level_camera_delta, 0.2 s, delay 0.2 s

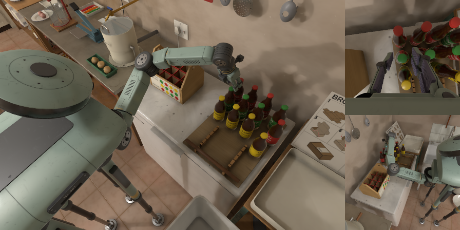R 233 726 702, 34 90 26, 60 0 -80, 46. Base. Camera 945, -7 81 59, 100 8 0

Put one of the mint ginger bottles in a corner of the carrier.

R500535501
